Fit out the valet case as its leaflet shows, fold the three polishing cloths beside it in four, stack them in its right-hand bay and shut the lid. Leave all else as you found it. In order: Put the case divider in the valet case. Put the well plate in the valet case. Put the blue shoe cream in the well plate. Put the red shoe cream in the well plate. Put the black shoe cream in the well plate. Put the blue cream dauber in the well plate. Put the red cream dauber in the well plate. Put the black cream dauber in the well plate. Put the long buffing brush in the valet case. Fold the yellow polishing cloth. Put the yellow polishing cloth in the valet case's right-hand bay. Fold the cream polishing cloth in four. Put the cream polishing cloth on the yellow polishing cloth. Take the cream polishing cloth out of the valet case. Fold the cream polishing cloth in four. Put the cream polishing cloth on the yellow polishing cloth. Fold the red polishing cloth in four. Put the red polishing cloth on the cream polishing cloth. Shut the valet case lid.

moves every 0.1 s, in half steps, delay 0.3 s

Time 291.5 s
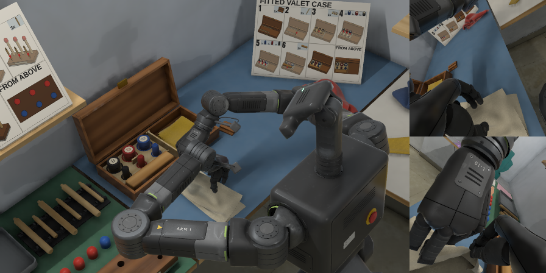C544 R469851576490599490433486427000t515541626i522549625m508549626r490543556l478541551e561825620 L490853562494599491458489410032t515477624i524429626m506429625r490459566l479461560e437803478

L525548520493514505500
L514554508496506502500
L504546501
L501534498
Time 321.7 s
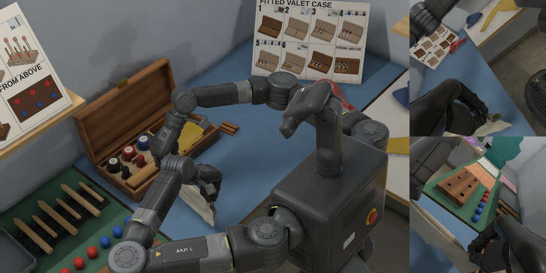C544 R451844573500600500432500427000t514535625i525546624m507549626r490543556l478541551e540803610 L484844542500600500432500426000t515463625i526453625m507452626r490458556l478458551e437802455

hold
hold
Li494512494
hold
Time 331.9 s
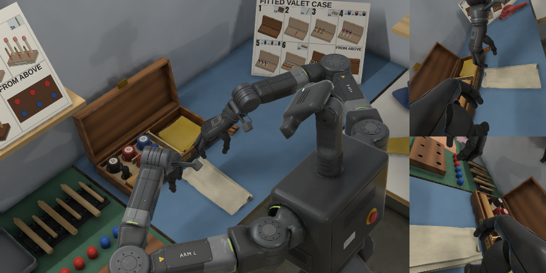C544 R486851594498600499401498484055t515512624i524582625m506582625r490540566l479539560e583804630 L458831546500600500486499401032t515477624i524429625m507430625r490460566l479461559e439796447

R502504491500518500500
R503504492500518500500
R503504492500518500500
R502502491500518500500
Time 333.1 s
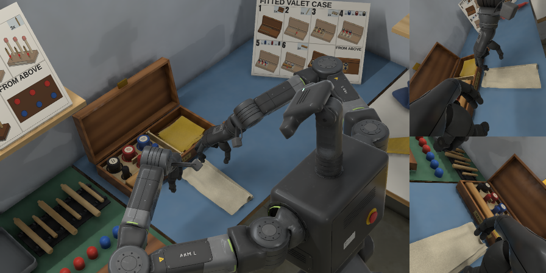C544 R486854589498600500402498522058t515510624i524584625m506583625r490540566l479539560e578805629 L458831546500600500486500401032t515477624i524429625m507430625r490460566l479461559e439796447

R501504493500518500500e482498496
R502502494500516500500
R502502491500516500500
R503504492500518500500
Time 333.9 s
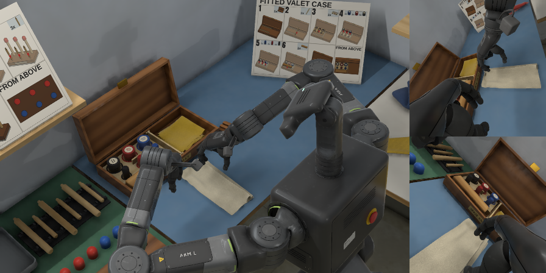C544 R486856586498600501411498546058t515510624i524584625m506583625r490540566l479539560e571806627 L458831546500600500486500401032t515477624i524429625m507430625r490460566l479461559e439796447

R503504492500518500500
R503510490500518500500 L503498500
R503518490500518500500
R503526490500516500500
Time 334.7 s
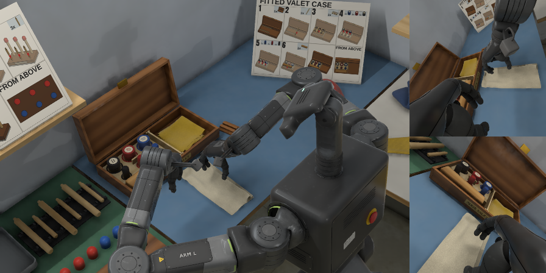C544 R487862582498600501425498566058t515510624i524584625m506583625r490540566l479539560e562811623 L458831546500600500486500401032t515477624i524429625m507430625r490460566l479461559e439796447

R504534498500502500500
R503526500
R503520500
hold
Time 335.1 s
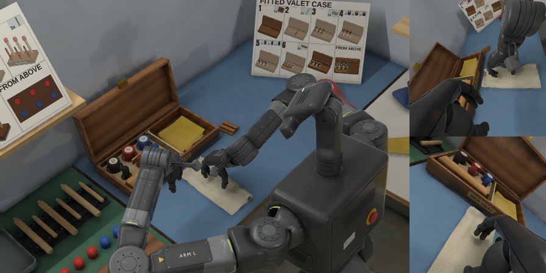C544 R487870581499600501431498572058t515510624i524584625m506583625r490540566l479539560e559815621 L458831545500600500486500401032t515477624i524429625m507430625r490460566l479461559e439796447

hold
R502500501
hold
hold
Rt500506500i500494500m500495500
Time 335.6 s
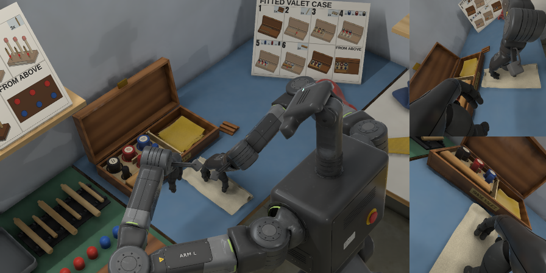C544 R487873581499600501430498572058t515510624i524584625m506583625r490540566l479539560e559817621 L458831545500600500486500401032t515477624i524429625m507430625r490460566l479461559e439796447

hold
Rm500495500
Rt500505500i500495500m500495500
Ri500495500
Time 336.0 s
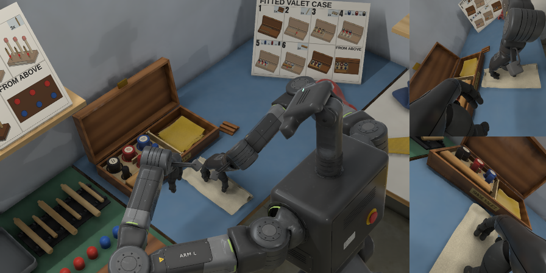C544 R487873581499600501430499572054t515512624i524580625m506581625r490540566l479539560e559817621 L458831545500600500486500401032t515477624i524429625m507430625r490460566l479461559e439796447

Rt500504500m500496500
Rt500504500i500496500m500496500
Rt500505500i500496500m500496500
Ri500496500m500496500
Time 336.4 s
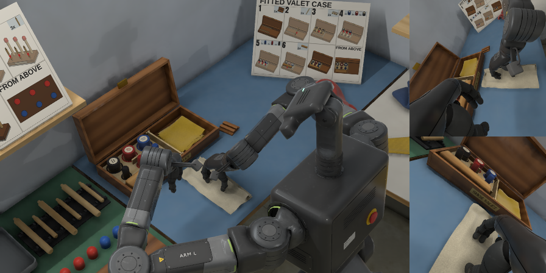C544 R487873581499600501430499572044t515515624i524574625m506575625r490540566l479539560e559817621 L458831546500600500486500401032t515477624i524429625m507430625r490460566l479461559e439796447

Rt500505500i500496500m500496500
Rt500505500i500496500m500496500
Rt500505500i500496500m500496500
Rt500505500i500496500m500496500
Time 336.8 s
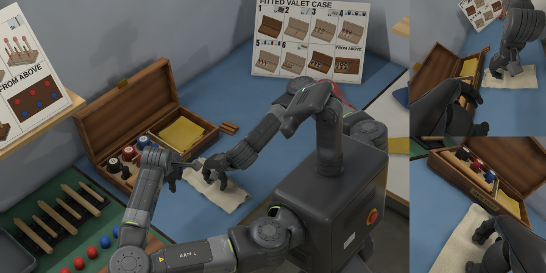C544 R487873581499600501430499572036t515519624i524569625m506570625r490540566l479539560e559817621 L458831546500600500486500401032t515477624i524429625m507430625r490460566l479461559e439796447

Rt500505500i500496500m500496500
Rt500505500i500496500m500496500
Rt500506500i500496500m500496500
Rt501506500i500496500m500495500
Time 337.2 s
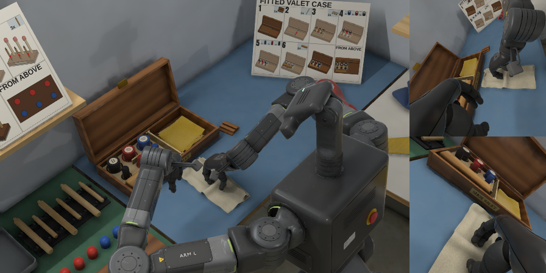C544 R487873581499600501430499572027t515523625i524564625m506565625r490540566l479539560e559817621 L458831546500600500486500401032t515477624i524429625m507430625r490460566l479461559e439796447

Rt501506500i500496500m500495500
Rt500506500i500495500m500495500
Rt500506500i499495500m500495500
Rt500506500i499495500m500495500
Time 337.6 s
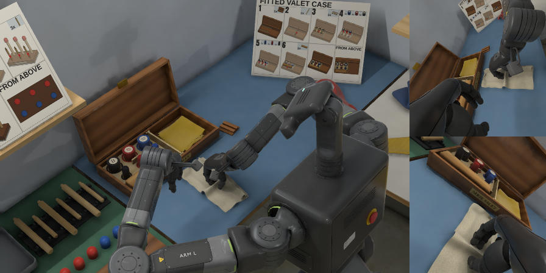C544 R487873581499600501430499572016t515529625i524560625m506560625r490540566l479539560e559817621 L458831546500600500486500401032t515477624i524429625m507430625r490460566l479461559e439796447

Rt500507500i500495500m500495500
Rt500507500i500495500m500495500
Rt500508499i500494499m500494499
R504500501t501504498i499494498m500494499
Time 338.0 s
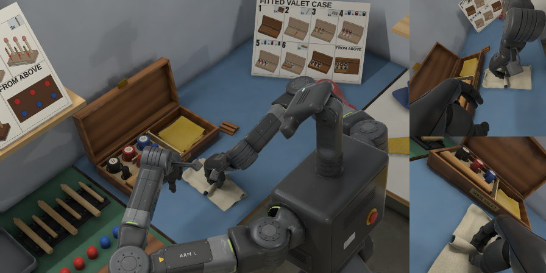C544 R487873581499600501430499572005t515534625i524554626m506554626r490540566l479539560e559817621 L458831546500600500486500401032t515477624i524429625m507430625r490460566l479461559e439796447

R504490501t501514496i498494498m500495497
R504478501t503525491i497490496m499490494r500500497l500500497
R503460500t504534486i495486494m498486492l501500497
R503448500t504534485i495485493m498485491r500500497
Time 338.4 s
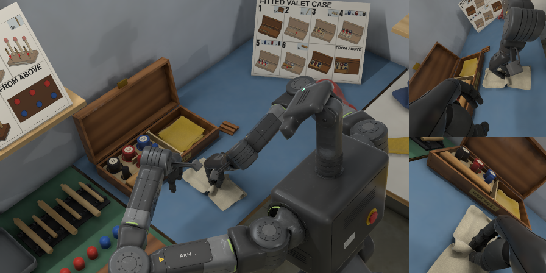C544 R487873581499600501430498572001t514535626i524550626m507551627r490540566l479539560e559817621 L458831546500600500486500401032t515477624i524429625m507430625r490460566l479461559e439796447

R503438502r500500497l501501498e496464505
R502436504i501483493l500500498e498460506
R504438508r500500497l500500498e500462503
R503440515r500500497l500500498
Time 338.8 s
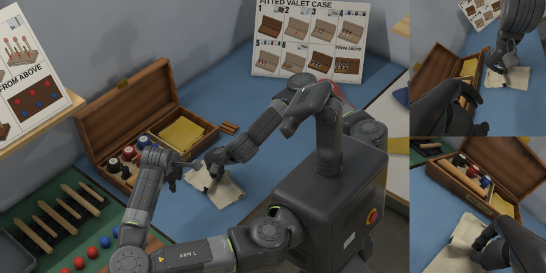C544 R487864581499600501430498572000t514537625i518552626m506552626r490540563l479539557e559814621 L458831546500600500486500401032t515477624i524429625m507430625r490460566l479461559e439796447

R506444525l500501498
R506450535r500501497l500501498
R505456545l500501498
R504460549l500501498
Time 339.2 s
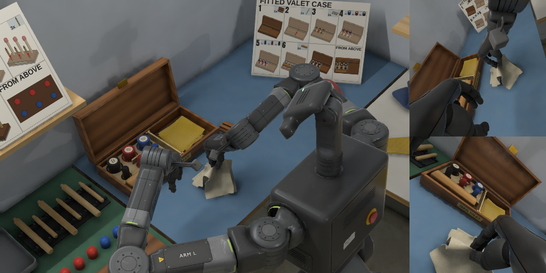C544 R487852583498600501430498572000t514537625i521551626m506552626r490540559l479540554e559806623 L458831545500600500486500401032t515477624i524429625m507430625r490460566l479461559e439796447

R504466554r500501499
R502472555502498501500
R498478557502496501500r499502499
R497484559500494500500
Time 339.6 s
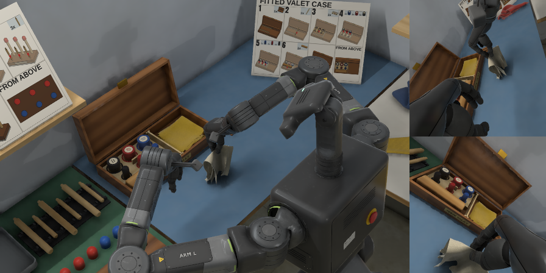C544 R488843593499600501430498572000t514537625i521551626m506552626r490541557l478541551e565802626 L458831546500600500486500401032t515477624i524429625m507430625r490460566l479461559e439796447

R496490558e529492508
R497494549500496500500
R497494536502496501500
R497496526
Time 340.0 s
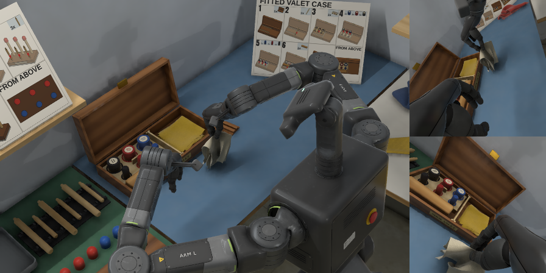C544 R487839605499600501428498570000t514537625i521551626m506552626r490542556l478542551e573800628 L458831546500600500486500401032t515477624i524429625m507430625r490460566l479461559e439796447

R500498513
R502498504
hold
hold
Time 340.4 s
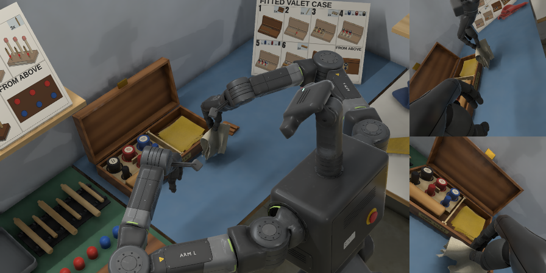C544 R486839612498600501427498568000t514537625i521551626m505552626r490542556l478542551e576799629 L458831546500600500486500401032t515477624i524429625m507430625r490460566l479461559e439796447

hold
hold
hold
hold
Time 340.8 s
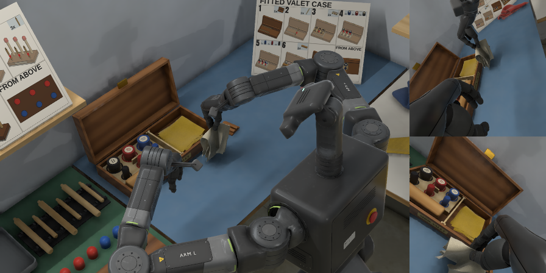C544 R486839612498600502427498568000t514537625i521551626m505552626r490542556l478542551e577799629 L458831546500600500486500401032t515477624i524429625m507430625r490460566l479461559e439796447

hold
R501498498500498500500
hold
R503498500
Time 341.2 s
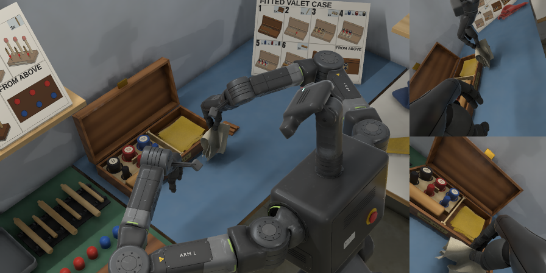C544 R486839612498600502427498568000t514537625i521551626m505552626r490542556l478542551e577799629 L458831546500600500486500401032t515477624i524429625m507430625r490460566l479461559e439796447

hold
hold
hold
hold
hold
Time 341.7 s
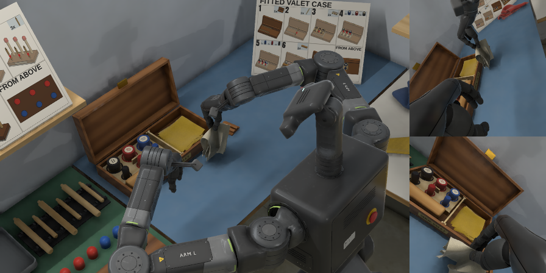C544 R486839612498600502426498568000t514537625i521551626m505552626r490542556l478542551e577799629 L458831546500600500486500401032t515477624i524429625m507430625r490460566l479461559e439796447

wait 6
R496498505
R489500511
R480502520
R473502525
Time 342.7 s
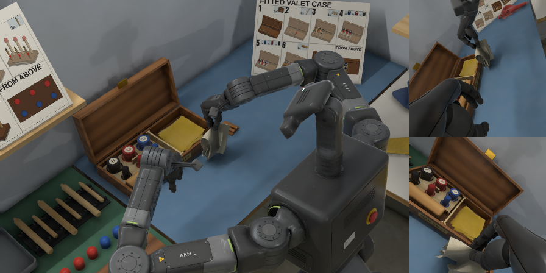C544 R486839612498600502426498568000t514537625i521551626m505552626r490542556l478542551e577799629 L458831546500600500486500401032t515477624i524429625m507430625r490460566l479461559e439796447

R469504529
R467504532
R466506534
R466508534
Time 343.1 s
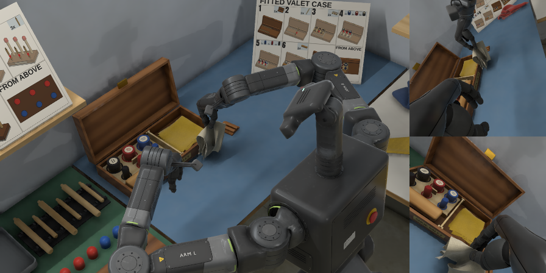C544 R482840616499600501426498568000t514537625i521551626m505552626r490542556l478542551e574800628 L458831546500600500486500401032t515477624i524429625m507430625r490460566l479461559e439796447

R467512532e479502494
R470518532
R471522531
R471524528
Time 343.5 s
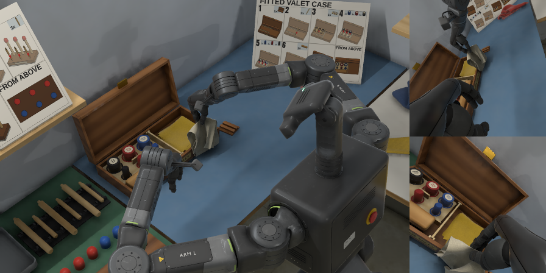C544 R474841623499600501426498568000t514537625i521551626m505552626r490542556l478542551e570801627 L458831546500600500486499401032t515477624i524429625m507430625r490460566l479461559e439796447

R471526528
R471526531
R471526531
R472528529
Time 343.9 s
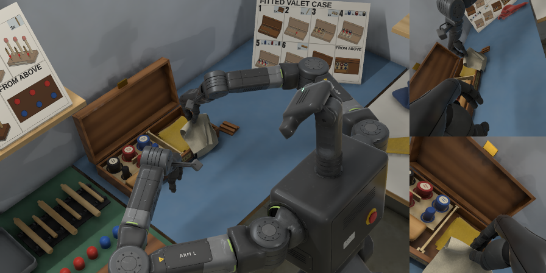C544 R467846630499600501426498568000t514537625i521551626m505552626r490542556l478542551e565803625 L458831546500600500486500401032t515477624i524429625m507430625r490460566l479461559e439796447

R472530526
R472528526
R473530527
R475530526
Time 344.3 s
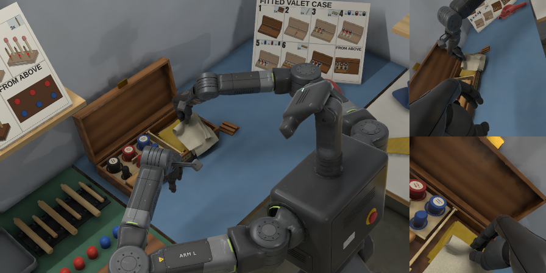C544 R460853636499600501426498568000t514537625i521551626m505552626r490542556l478542551e559806623 L458831546500600500486500401032t515477624i524429625m507430625r490460566l479461559e439796447

R478530521e469508481
R482528519
R489524514
R493518509
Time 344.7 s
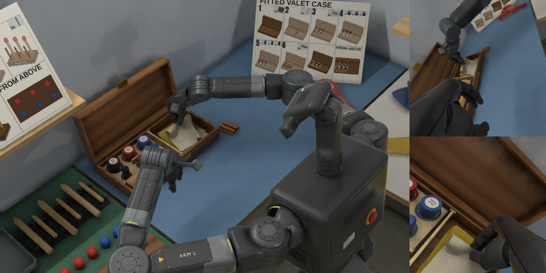C544 R454859641499600501426498568000t514537625i521551626m505552626r490542556l478542551e553810619 L458831546500600500486500401032t515477624i524429625m507430625r490460566l479461559e439796447

hold
R500500500
R503498500
hold
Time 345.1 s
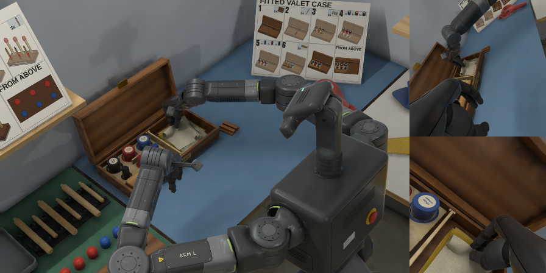C544 R451865645499600501426498568000t514537625i521551626m505552626r490542556l478542551e548811616 L458831546500600500486500401032t515477624i524429625m507430625r490460566l479461559e439796447

hold
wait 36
R500498500500500503500
R500498500502500504500
R502498501503500502500
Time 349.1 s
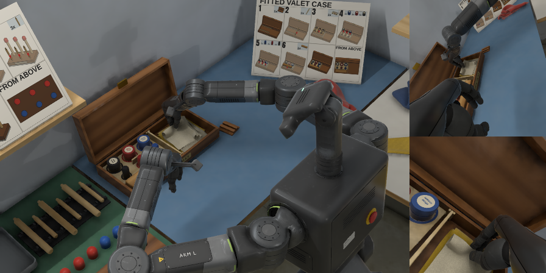C544 R451865645498600502426498568000t514537625i521551626m505552626r490542556l478542551e548812616 L458831546500600500486500401032t515477624i524429625m507430625r490460566l479461559e439796447

R502498501505500504500
R500498503503500505500
R500500503503500505500
R502500501505500507500
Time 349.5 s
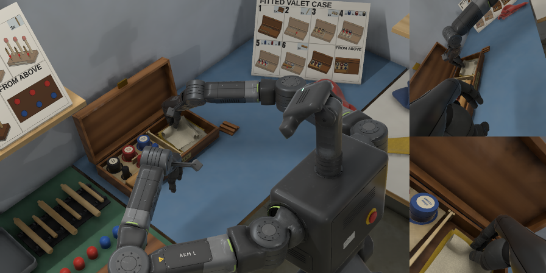C544 R450865645497600503427495568000t514537625i521551626m505552626r490542556l478542551e549812616 L458831546500600500486500401032t515477624i524429625m507430625r490460566l479461559e439796447

R502500501505500507500
R500500503503500505500
R499498502505500504500
R499498502506500505500
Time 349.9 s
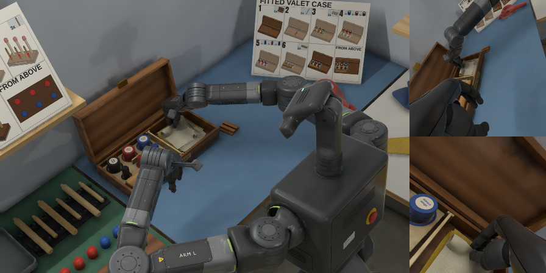C544 R450866646492600506427490567000t514537625i521551626m505552626r490542556l478542551e550813617 L458831546500600500486500401032t515477624i524429625m507430625r490460566l479461559e439796447

R500498500505500507500
R502500501503500505500
R500498503503500505500
R500498503505500504500
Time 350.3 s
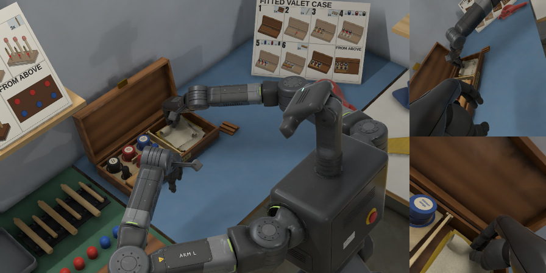C544 R449866646489599510427485567000t515537625i521551626m505552626r490542556l478542551e551814617 L458831546500600500486500401032t515477624i524429625m507430625r490460566l479461559e439796447

R500500503505500504500
R500500503505500507500
R502498501505500507500
R502498501
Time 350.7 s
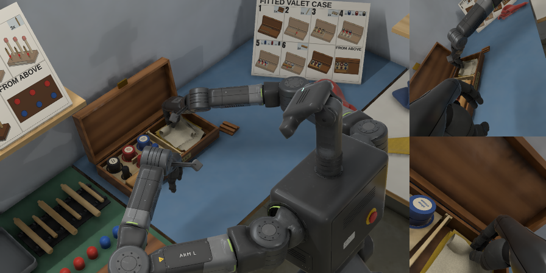C544 R448866647486598513428481566000t515537625i521551626m505552626r490542556l478542551e552814618 L458831546500600500486500401032t515477624i524429625m507430625r490460566l479461559e439796447

R502498501503500502500
hold
hold
hold
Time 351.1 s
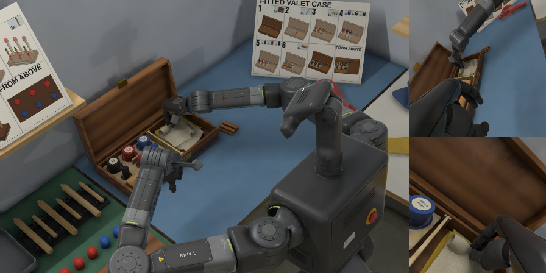C544 R448866647483597515428477566000t515537625i521551626m505552626r490542556l478542551e553815618 L458831546500600500486500401032t515477624i524429625m507430625r490460566l479461559e439796447

Rt504530487i499485494m500488493
Rt502515494i501497498m500497497r500500503l501498502
Rt500499498i500503498m499508499r500498508l500499505
Rt499493499i500513500m498511499l500498505
Rt499491499i501515499m499512500r500499503
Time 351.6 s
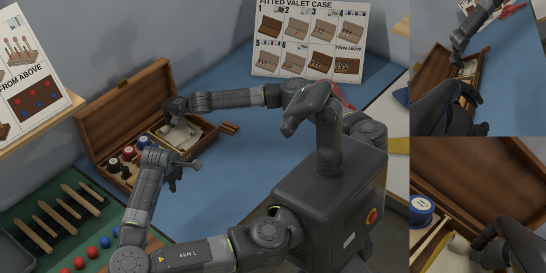C544 R448866647482597516429476566000t515537625i522551626m507552626r490542556l478542551e553816618 L458831546500600500486500401032t515477624i524429625m507430625r490460566l479461559e439796447

Rm500507500r500500502l500500502
R501498498t500497500i500504500m500502500r500500502l501500502
Rm500501501
Ri500498500r500500502l501500502
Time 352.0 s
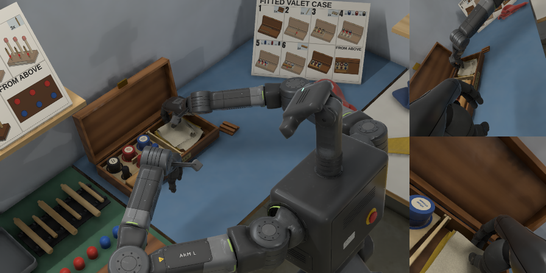C544 R448866647482597516429476566015t515532624i524561625m507563625r490540563l478539556e553816618 L458831546500600500486500401032t515477624i524429625m507430625r490460566l479461559e439796447

Rt500501500i500499500
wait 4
R498488506
R494474508m500502501
R498452503
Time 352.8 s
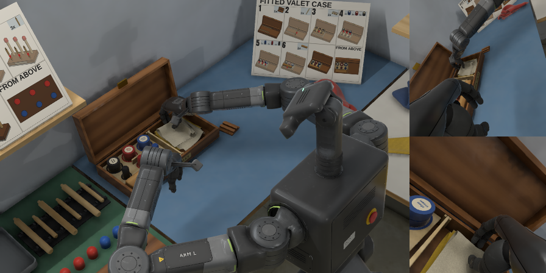C544 R448866647482597516429476566020t515529624i524564625m506564625r490540566l479539559e553816618 L458831546500600500486500401032t515477624i524429625m507430625r490460566l479461559e439796447

R508440496m501500500e507468511
R521430489m500499499e521462519
R534432483e531466522
R550444491497500498500e544472525
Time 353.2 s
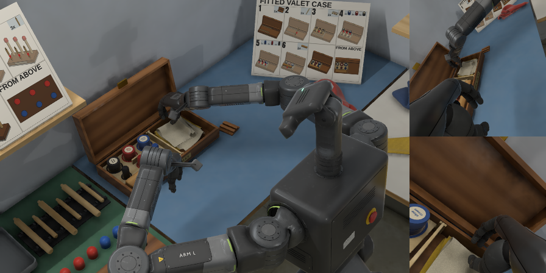C544 R447860648482597516429476566021t515529624i524564625m506566626r490540566l479539559e552813618 L458831546500600500486500401032t515477624i524429625m507430625r490460566l479461559e439796447

R566458503494500495500
R577468512493500492500
R579470513492500491500
R577470512491500493500
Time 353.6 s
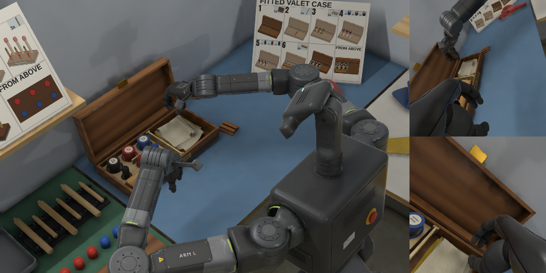C544 R455847646483597515428477566020t515529624i524564625m506564625r490541566l479539559e559806622 L458831545500600500486500401032t515477624i524429625m507430625r490460566l479461559e439796447

R577468512491500493500
R571472513493500492500
R564474512495500493500
R551480507495500493500e541484507
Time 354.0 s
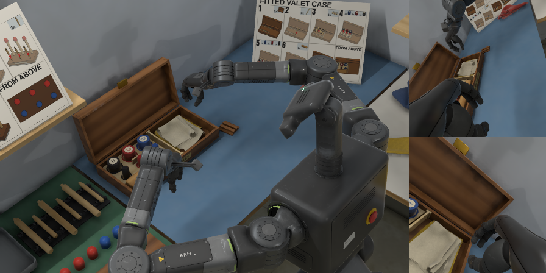C544 R471842649488599510428485567020t515529624i524564625m506564625r490541566l479539559e572803628 L458831546500600500486500401032t515477624i524429625m507430625r490460566l479461559e439796447

R536484506
R519492502
R506496499498500499500
hold
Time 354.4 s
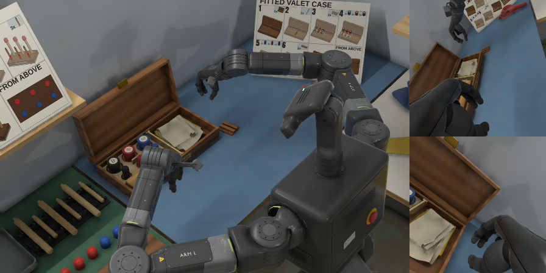C544 R483837651492600506427490568020t515529624i524564625m506564625r490541566l479539559e583800630 L458831546500600499486499401032t515477624i524429625m507430625r490460566l479461559e439796447

hold
hold
R501500498500496500500t500495500i500505500m500505500
R500502497500492500500
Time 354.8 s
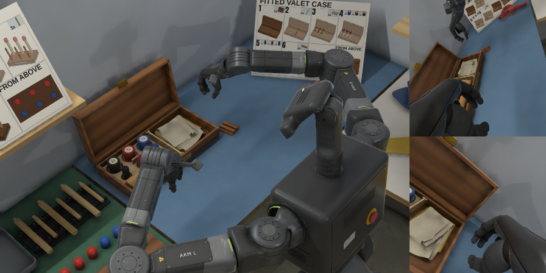C544 R484836651493600506427491568020t515529624i524564625m506564625r490541566l479539559e585799630 L458831546500600500486499401032t515477624i524429625m507430625r490460566l479461559e439796447

R497506495500488500500
R495506493501484498500
R493510492501482498500
R492510491500480500500
R492512491498478499500
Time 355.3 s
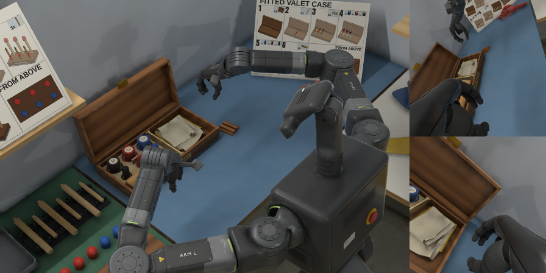C544 R483837650493600505424491564029t515525624i524569625m506569625r490541566l479539559e585800630 L458831546500600500486499401032t515477624i524429625m507430625r490460566l479461559e439796447

R492510491498478499500
R490510490500478500500
R490510490501478498500
R492510491500478497500
